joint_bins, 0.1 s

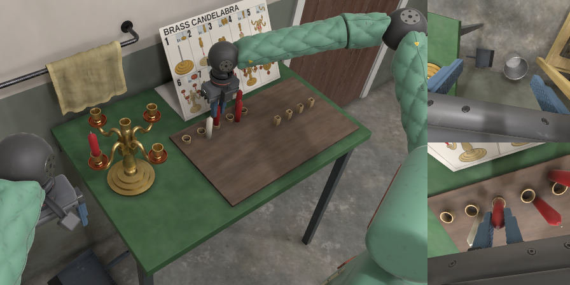R joints 115 39 -114 105 -74 77 64, 758 -145 79, 0 0 -100, -6 -100 0, 18. L joints 158 80 -125 123 116 -110 45, 499 470 297, 0 0 -100, 0 100 0, 110. Torso joints 445. Base. Camera 21 532 1019, 50 -46 -74, -62 -78 7

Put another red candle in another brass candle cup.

131 126 132 125 132 133 128 20 128 128 128 128 128 128 128 255 128 128 128 128
